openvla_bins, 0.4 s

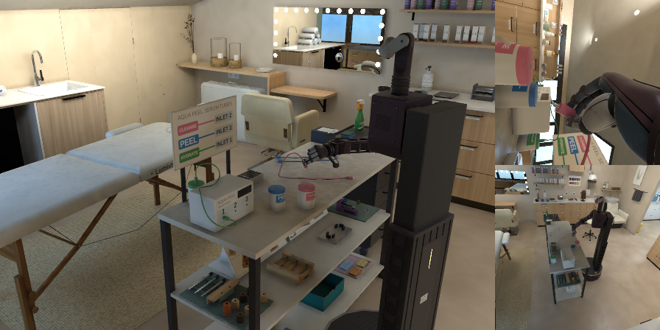R 252 -13 1966, -91 41 1, -7 -14 -99, 8, tips 11 27 105, 21 47 106, 6 47 105, -9 36 47, -18 35 43. Base. Camera 1713, 0 -94 -35

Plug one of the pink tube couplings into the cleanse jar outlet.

133 149 81 166 102 186 0 128 128 128 128 128 128 128 128 128 128 128 128 128 128 128 128 128 128
